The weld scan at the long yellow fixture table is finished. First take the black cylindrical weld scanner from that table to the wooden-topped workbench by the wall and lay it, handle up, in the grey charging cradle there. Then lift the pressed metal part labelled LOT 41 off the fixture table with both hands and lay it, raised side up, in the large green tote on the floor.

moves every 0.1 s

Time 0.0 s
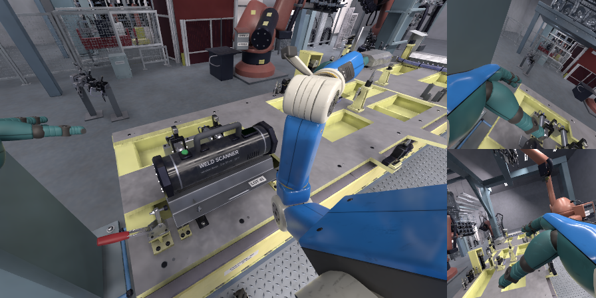C541 R565536367513534593591458502096t515488623i521606624m504606625e548614315 L419550323537538585593491464096t515512623i521394624m504394625e373581232 E475540

R501501499 L501501499
E510504
E534513
L500500499 E561524
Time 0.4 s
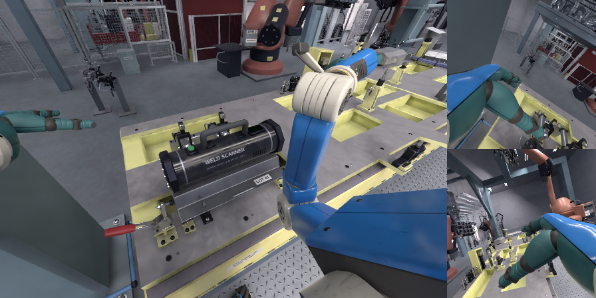C542 R575536362520534592591458496096t515488623i521606624m504606625e554613311 L426550329542539582590491457096t515512623i521394624m504394625e374580241 E479542

R500500499 E575530
E566526
hold
hold
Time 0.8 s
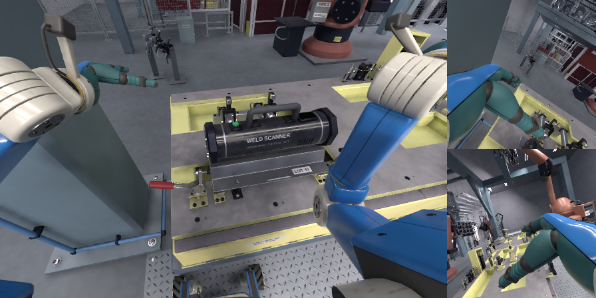C548 R606533340542534584587458473096t515488623i521606624m504606625e573611296 L453547345562539568576491436096t515512623i521394624m504394625e381578274 E493548

hold
hold
hold
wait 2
R491503507496494497500t500510501i500490501m500489500
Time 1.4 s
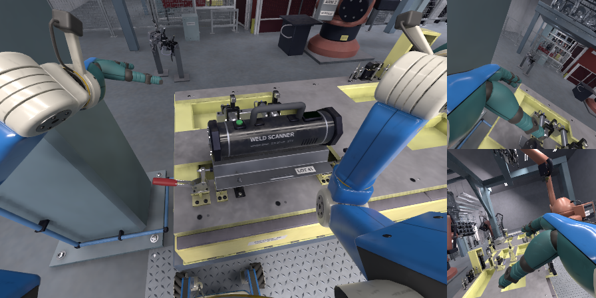C549 R608533339543534584586458473096t515488623i521605624m504606625e574611295 L455547346563539568575491435096t515512623i521394624m504394625e381578275 E494548

R483505516492488494500t500512501i500488501m500488500
R477506521490485492500t500507501i500494501m500489500
R477506522490485492500t500504500i500497500
R477506522490485491500t500506501i500496500e504500499
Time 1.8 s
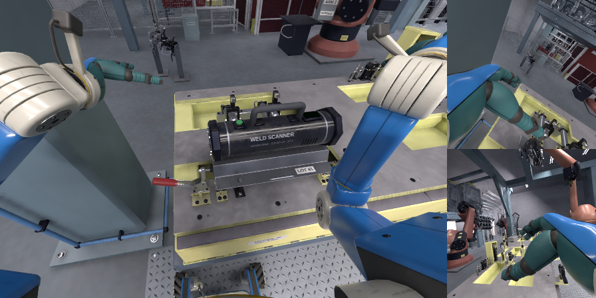C549 R598536348530542586584446496080t515499625i521595626m504593625e574612295 L455547346563539568575491435096t515512623i521394624m504394625e381578275 E494548

R477505521491485492500t500502500i500497500e506498500
R477505521491484492500t500505500i500499500m500498500
R477505522490484492500t500498500i500501500m500501500
R478506522490485492500t500498500m500501500
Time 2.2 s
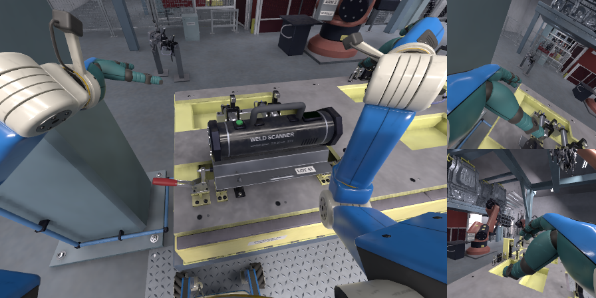C549 R588538357518551584576438521076t515502625i521593626m504593625e576611295 L455547346563539568575491435096t515512623i521394624m504394625e381578275 E494548

R478506521490485492500m500501500
R477507520490485492500
R477508518490485492500
R478511514491485492500
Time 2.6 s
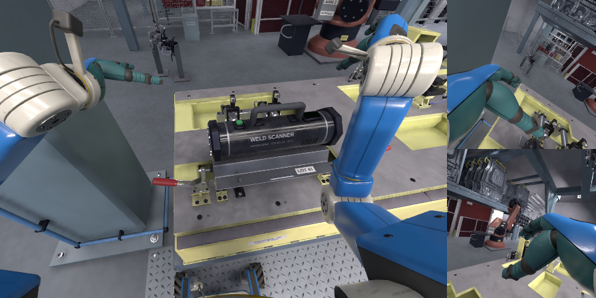C549 R579541365507561579562435544078t515500625i521593626m504594625e576609297 L455547346563539568575491435096t515512623i521394624m504394625e381578275 E494548

R479514510491484492500
R479517505490484492500
R480519502490485492500
R479522499490485492500
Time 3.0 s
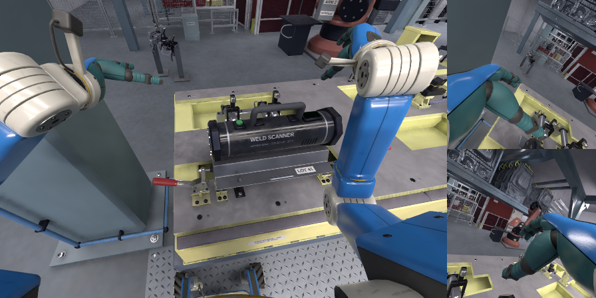C549 R570549367499571571542436564078t515500625i521593626m504594625e578609296 L455547346563539568575491435096t515512623i521394624m504394625e381578275 E494548

R479524498490485492500
R479524496490485492500
R479524496490485492500
R479525496490485492500
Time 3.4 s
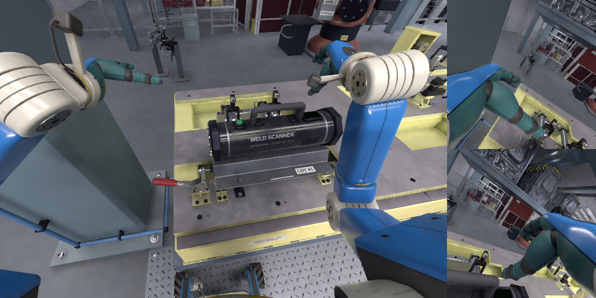C549 R561559366494580559520443579078t515500625i521593626m504594625e579611293 L455547346563539568575491435096t515512623i521394624m504394625e381578275 E494548

R479525497490485492500
R479524497490485492500
R479525496490485492500
R479525496490485492500
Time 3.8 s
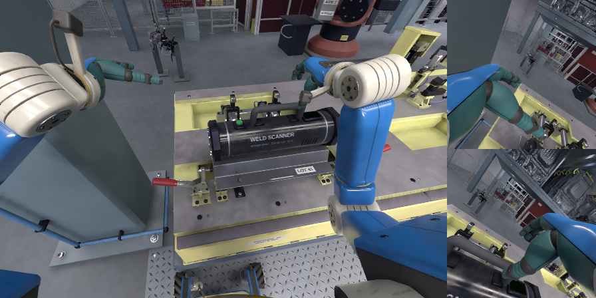C549 R553567364493588548500452588078t515500625i521593626m504594625e581611292 L455547346563539568575491435096t515512623i521394624m504394625e381578275 E494548

R480523497490486493500
R487515498494491495500
R495506498497496498500
hold
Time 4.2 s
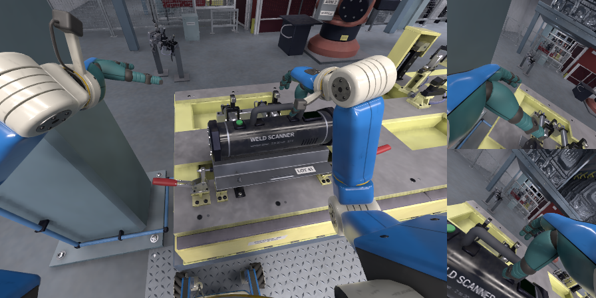C549 R548574363494592538484461591078t515500625i521593626m504594625e581611292 L455547346563539568575491435096t515512623i521394624m504394625e382578275 E494548

hold
R500501499
hold
hold
R500501499
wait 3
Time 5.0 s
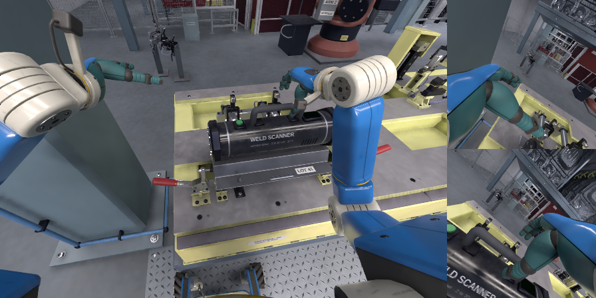C549 R548574363494592538485461591078t515500625i521593626m504594625e581611292 L455547346563539568575491435096t515512623i521394624m504394625e381578275 E494548

R498512505t500503500i500497500m500495500
R496523510501499500500
R496528512i500496500m500495500
R497524510t500503500i500496500m500495500
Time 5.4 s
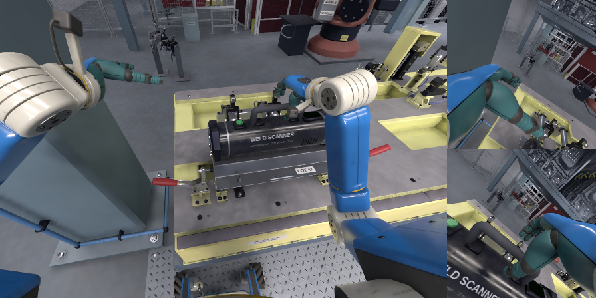C549 R547582367493592539484461591071t515503625i521589626m504588625e580615288 L455547346563539568575491435096t515512623i521394624m504394625e381578275 E494548

R498522509m500495500
R499521508t500503500i500496500m500495500
R499521508t500503500i500496500m500495500
R499519507i500496500m500495500
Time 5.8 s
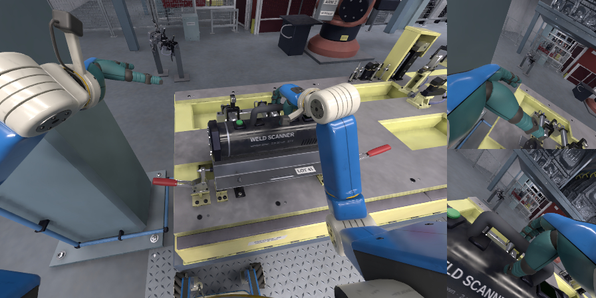C549 R546590371493592539484461590062t515506625i521584626m504582625e580618283 L455547346563539568575491435096t515512623i521394624m504394625e381578275 E494548

R499512504t500503500i500496500m500495500
R500505501i500496500m500495500
Rt500503500i500496500m500495500
Rt500504500i500495500m500495500
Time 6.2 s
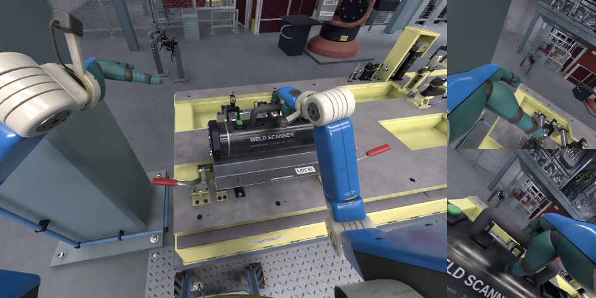C548 R546592372493592539484461591056t515507625i521580626m504576625e579619283 L455547346563538568575491435096t515512623i521394624m504394625e382578276 E494548

Ri500495500m500495500
Ri500495500m500495500
Rt500504500i500494500m500495500
Rt500505500i500494500m500495500
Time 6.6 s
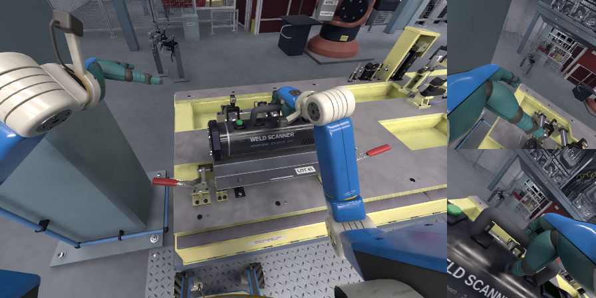C548 R546592372493592538484461591049t515508625i521573626m504570625e579619283 L455547346563538568575491435096t515512623i521394624m504394625e382578276 E494548

Ri500494500m500495500
Ri500494500m500495500
Rt500505500i500494500m500495500
Rt500507500i500494500m500495500
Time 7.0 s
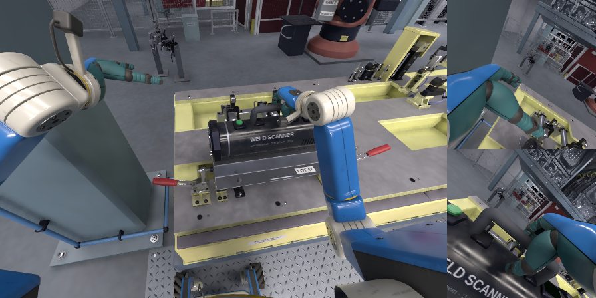C548 R546592372493592538484461591041t515509625i521565626m504563626e579619283 L455547346563538568575491435096t515512623i521394624m504394625e382578276 E494548

Ri500494500m500495500
Ri500493500m500494500
Rt501508500i500493500m500494500
Rt500508500i500493500m500494500
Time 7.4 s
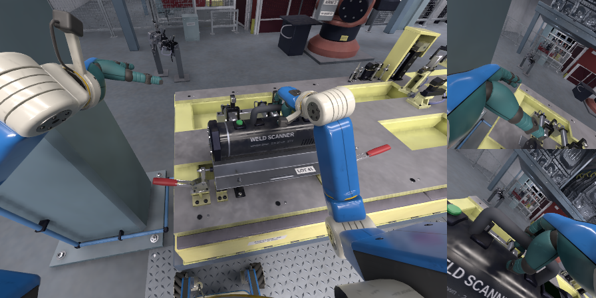C548 R546592372493592539484461591027t515515625i521557626m504557626e579619283 L455547346563538568575491435096t515512623i521394624m504394625e382578276 E494548

Rt500508500i500493500m500494500
Rt500508500i500494500m500495500
Rt500508500
Rt500508500
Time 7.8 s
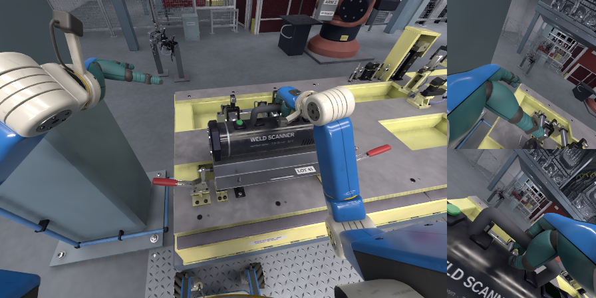C549 R546592372493592539484461591013t515524625i521553626m504551626e579619282 L455548346563539568575491435096t515512623i521394624m504394625e382578275 E494548

Rt500508500
Rt500508499i500498499
Rt500508499
Rt500507500
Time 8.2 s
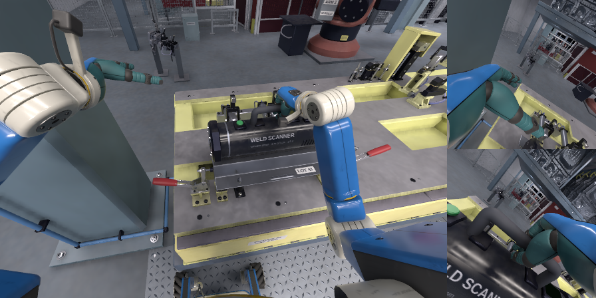C549 R546592372493592539484461591002t515533624i521549625m504551626e579619282 L455547346563538568575491435096t515512623i521394624m504394625e382578275 E494548

Rt500505500
Rt500505500
Rt500506500
Rt501505499i500496499m500498499
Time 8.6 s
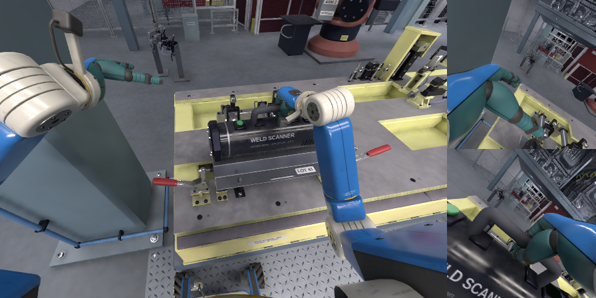C549 R546592372493592539484461591000t515537625i521549625m504551626e579619282 L455547346563539568575491435096t515512623i521394624m504394625e382578275 E494548

Rt502516494i499488495m500494497
Rt503526487i498480490m500490494
Rt504528485i497478488m501491494
Rt504527487i496477488m501492496
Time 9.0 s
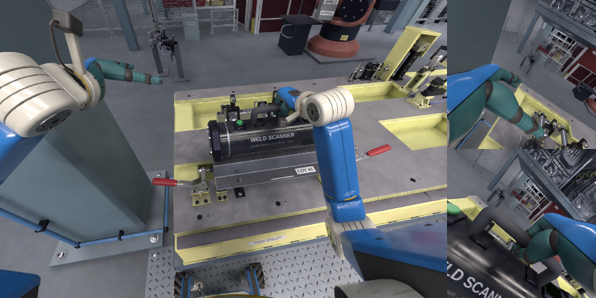C549 R546593372493592539484461591000t514542623i521548625m505546623e579619282 L455547346563539568575491435096t515512623i521394624m504394625e382578275 E494548

hold
hold
hold
hold
R501497498t505527487 L501497499
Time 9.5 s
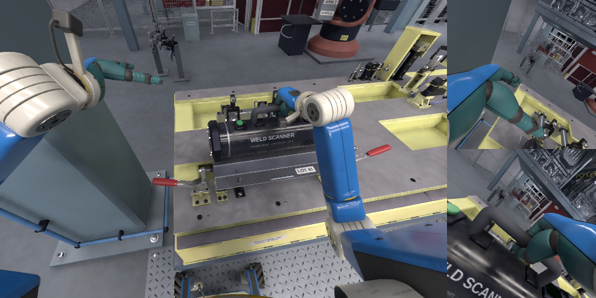C549 R546593372493592539484461591000t515541623i521547625m505545623e579619282 L455547346563539568575491435096t515512623i521394624m504394625e382578275 E494548

R501492498e502491501 L501493499e500492501
R501485498e502485500 L501487498e500486500
R501476497e501478501 L500481497e500480499
R501466496502500501500t504529486i497479489e501474505 L500475496e500477501
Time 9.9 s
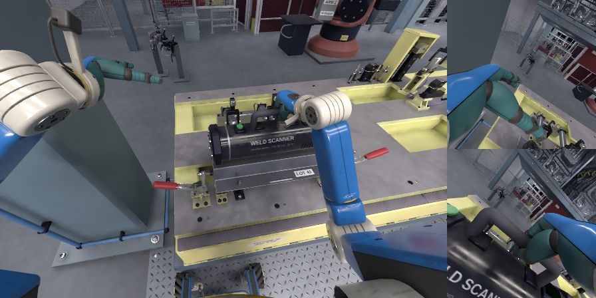C549 R546596371494592538484462591000t515540624i521547624m505544623e579621279 L455547345563539567575491435096t515512623i521394624m504394625e381578274 E494548

R499456495e501469511 L499470495e501474503
R499449493e501465517 L498471494e501474503
R498454493499500500500e500467515 L498475495e501477501
R499459494e500468512 L498476496e500476500
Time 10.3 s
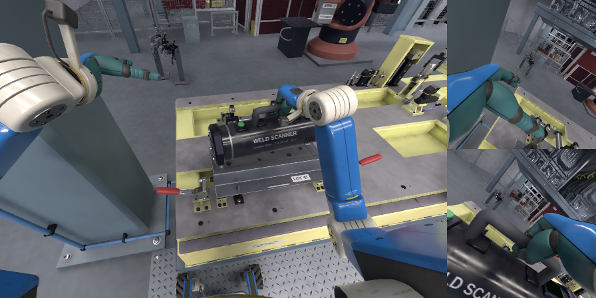C549 R546591371493592539484460590000t514540623i521547624m505544623e579620281 L455546345563539568575491435096t515512623i521394624m504394625e381578275 E494548

R499467495e500471508 L499476495e500476500
R499467496e500472507 L499476495e500476500
R499467495e500472507 L499476495e500477500
R499466495e500471508 L498476496e500477500
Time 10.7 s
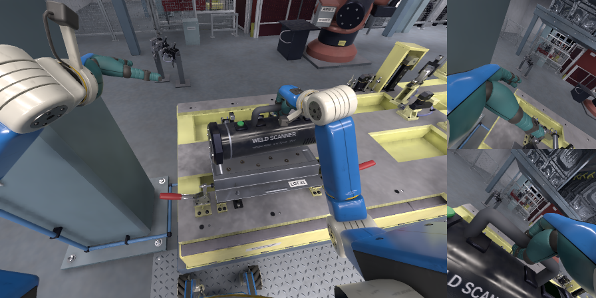C549 R546591371493592539484460590000t515540624i521547624m505544623e579620281 L455546345563539568575491435096t515512623i521394624m504394625e381578275 E494548

R499466495e500472508 L498476495e500477501
R499467495e500472508 L498476495e500477501
R499467495e500472508 L499475495e500477501
R498468495e500472507 L498476495e500477500
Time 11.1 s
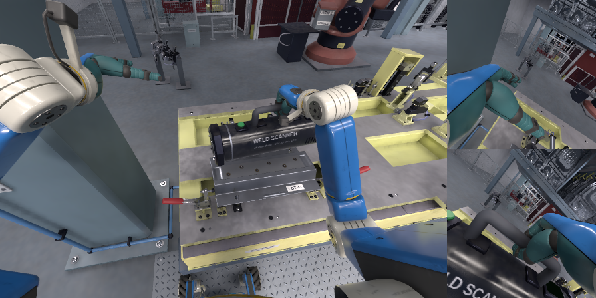C549 R546591371493592539484460590000t514540624i521547624m505544623e579620281 L455546345563539568575491435096t515512623i521394624m504394625e381578275 E494548

R498467495e500472507 L498476495e500477500
R498467495498500500500e500472507 L498476495e500477500
R499466495e500471507 L498475495e500476500
R499466494e500471508 L498475495e500476501
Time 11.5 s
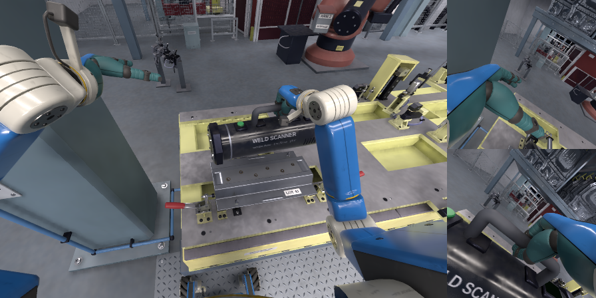C549 R546591371493592538485461591000t515540624i521547624m505544623e579620281 L455546345563539568575491435096t515512623i521394624m504394625e381578275 E494548

R499467494e501472507 L499476495e500477500
R499470495e500473504 L499479495e500478499
R499475495e500478503 L499485495e499483497
R499482495e500489500 L498491494
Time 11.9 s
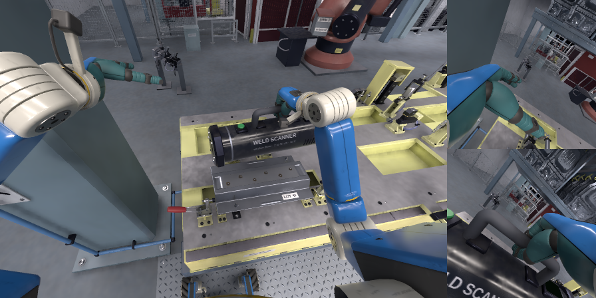C549 R546593371493592538485461591000t514540624i521547624m505544623e579620280 L455548345563539568575491435096t515512623i521394624m504394625e381578274 E494548

Re500495502
R498490495 L498498495
hold
hold
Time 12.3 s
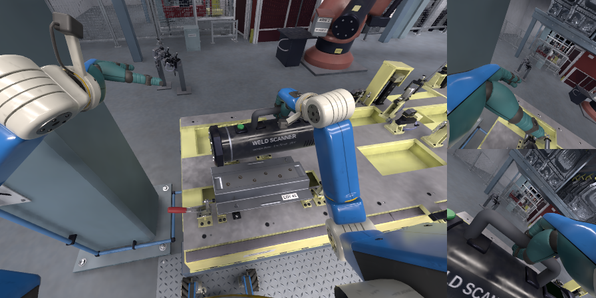C549 R546594371493592538485461591000t514540624i521547624m505544623e579619279 L455548345563539568576491435096t515512623i521394624m504394625e381578273 E494548

hold
R498476494
R497463494
R492448496500503499500
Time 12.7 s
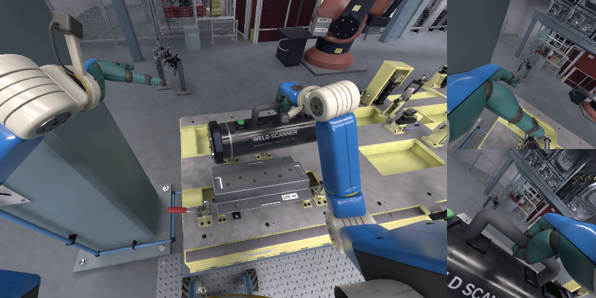C549 R545587371493592538485461591000t514540624i521546624m505544623e579617283 L455548345563539568576491435096t515512623i521394624m504394625e381578273 E494548

R487447496499507498500
R488459496500506499500
R493477495
R498490495
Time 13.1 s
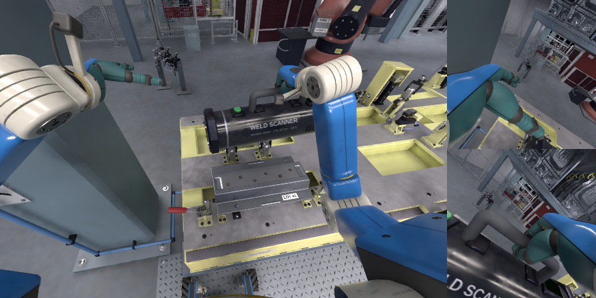C549 R543577371496592539490460591000t514540624i521546624m505544623e577611293 L455548345563539568575491435096t515512623i521394624m504394625e381578273 E494548

hold
hold
hold
hold
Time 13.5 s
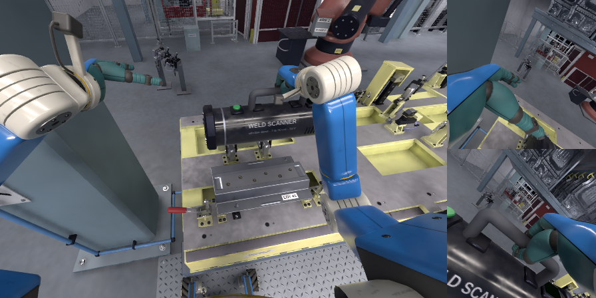C549 R543577371496592540490460591000t515540624i521547624m505543623e576611293 L455548345563539568575491435096t515512623i521394624m504394625e381578273 E494548

R498488493
R498487492
R498487491
hold
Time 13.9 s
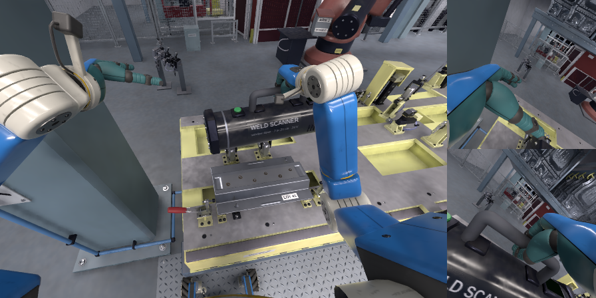C549 R542576371496592540490460591000t514540624i521546624m505543623e576610293 L455548345563539568575491435096t515512623i521394624m504394625e381578273 E494548

hold
hold
hold
hold
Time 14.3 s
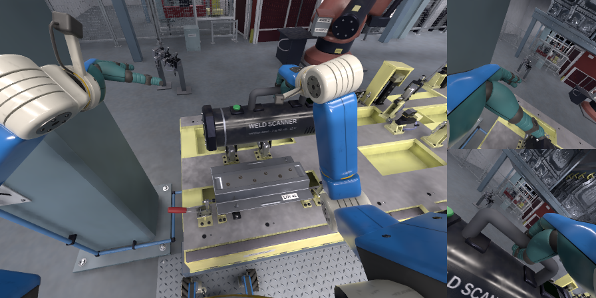C549 R542576370496592539490460591000t515540624i521546624m505543623e576610293 L455548345563539568575491435096t515512623i521394624m504394625e381578273 E494548

B498503500
B496506500
B493509499
B491511499
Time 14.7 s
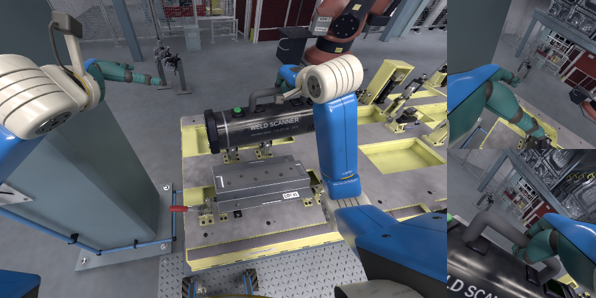C549 R542577370496592539490460591000t514540624i521546624m505543623e576610293 L455548345563539568576491435096t515512623i521394624m504394625e380578273 E494548

B489515500
B487518500
B484521499
B482523499
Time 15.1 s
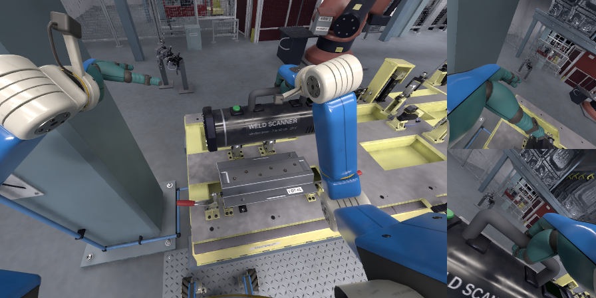C549 R542577370496592539490460591000t515540624i521546624m505543623e577610294 L455548345563539568576491435096t515512623i521394624m504394625e381578274 E494548

B480526499
B478529498
B475532498
B473535499
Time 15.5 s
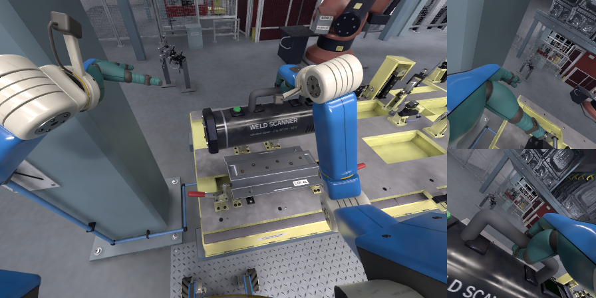C549 R542577370496592539490460591000t514540624i521546624m505543623e577610294 L455548345563539568576491435096t515512623i521394624m504394625e382578274 E494548

B472537499
B470540498
B469542498
B467544498
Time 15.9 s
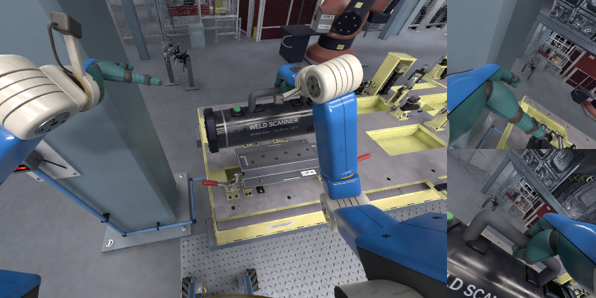C549 R542576370496592539490460591000t515540624i521546624m505543623e578610295 L455548345563539568576491435096t515512623i521394624m504394625e382578275 E494548

B465545498
B463548498
B463550498
R502491497498500500500 B461552498
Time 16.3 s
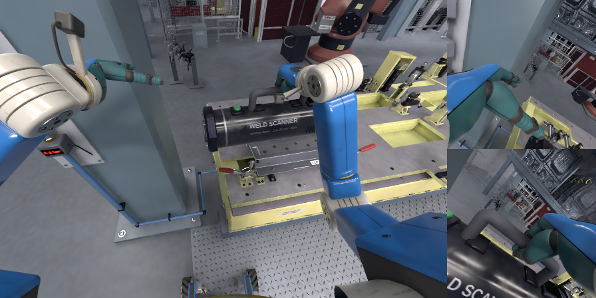C549 R543576371497592540490460591000t515540624i521546624m505543623e582610296 L456548346563539568575491435096t515512623i521394624m504394625e386577277 E494548

B459553498
B458555497
B458556497
B456558498
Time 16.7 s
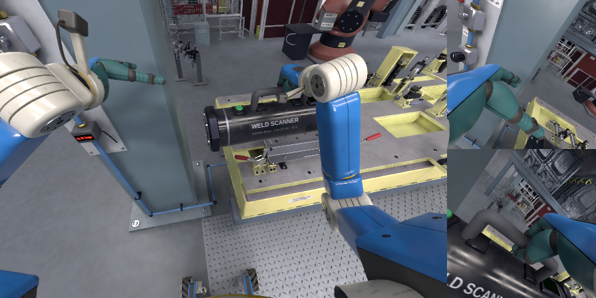C549 R544576371496592539490461591000t514540624i521546624m505543623e582610296 L457548345563539568576491435096t515512623i521394624m504394625e387577278 E494548

B455559498
B454561497
B454561497
R500491495 B453562498
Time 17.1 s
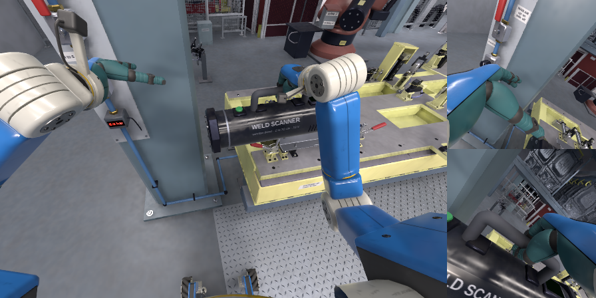C549 R544576371497592539490461591000t515540624i521546624m505543623e582610296 L457548345563539568575491435096t515512623i521394624m504394625e387577278 E494548

B453562498
B453562497
B453562497
B452563497
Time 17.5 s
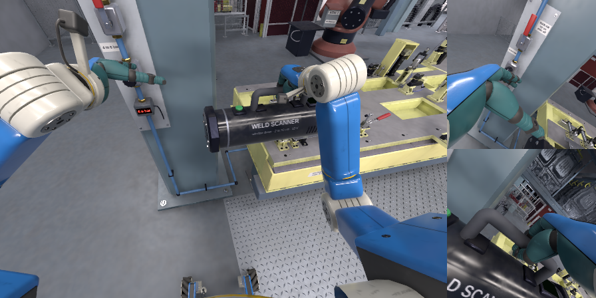C549 R544576371496592539490461591000t515540624i521546624m505543623e583610296 L457548345563539568575491435096t515512623i521394624m504394625e388577278 E494548

R501490495 B452563497
B452563498
B454562498
B453562497
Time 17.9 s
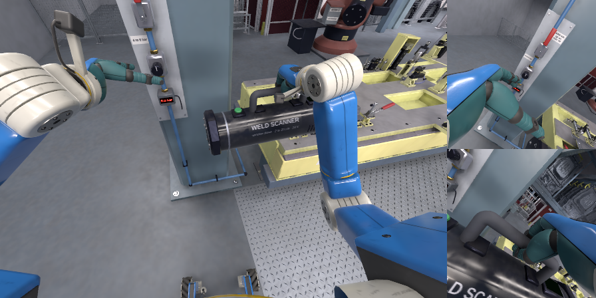C549 R542577371496592539490461592000t514540624i521546624m505543623e579609296 L455548345563539568576491435096t515512623i521394624m504394625e383577276 E494548

B454561497
B454561497
B454560498
B455559498
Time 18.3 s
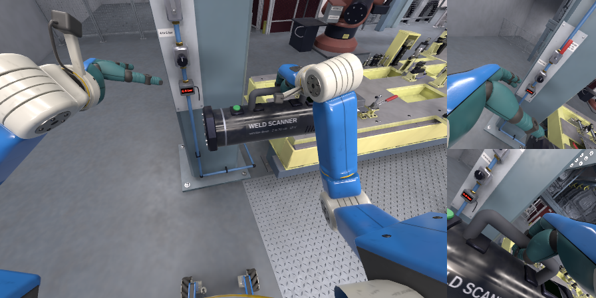C549 R542576371496592539490461591000t515540624i521546624m505543622e579609296 L455548345563539568576491435096t515512623i521394624m504394625e384577276 E494548

B457557497
B458556497
B459555498
B459554498
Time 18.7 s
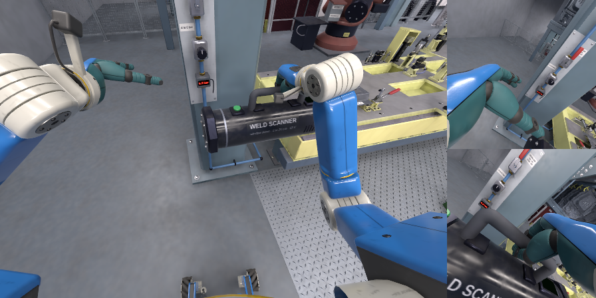C549 R542576371496592539490461591000t515540624i521546624m505543622e579609296 L455548345563539568575491435096t515512623i521394624m504394625e383577276 E494548

B461552498
B462550498
B464547498
B465545498
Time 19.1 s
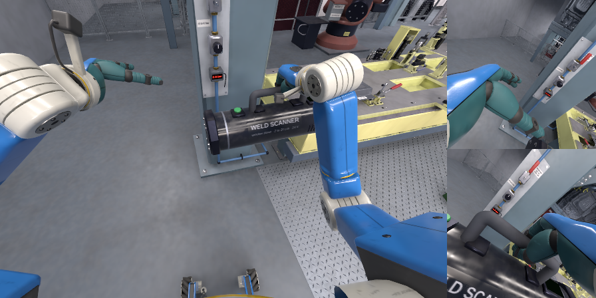C549 R542576371497592539490461591000t514540624i521546624m505543622e579609296 L455548345563539568575491435096t515512623i521394624m504394625e384577276 E494548

B467544498
B469541498
B470539498
B472537499
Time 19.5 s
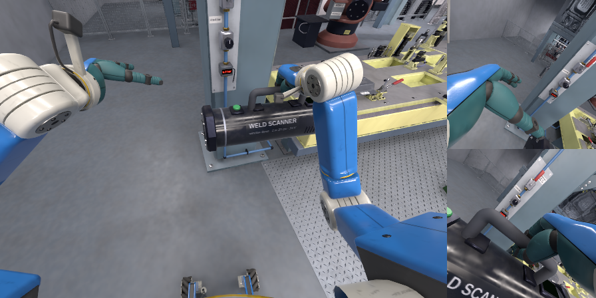C549 R542576371496592539490461591000t515539624i521546624m505543622e578609295 L455548345563539568575491435096t515512623i521394624m504394625e383577275 E494548

B474535499
B476532499
B478528498
B480526499
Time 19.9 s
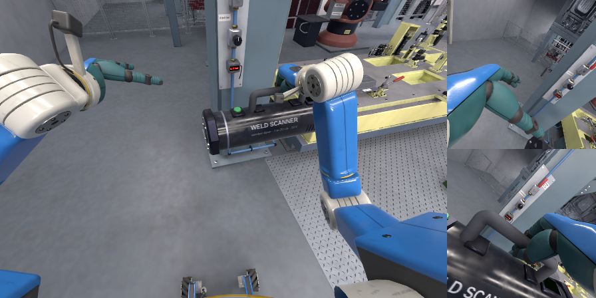C549 R543576371497592539490461591000t514540624i521546624m505543622e578609295 L455548345563539568575491435096t515512623i521394624m504394625e383577275 E494548

B483523499
B485521499
B487517499
B489514499
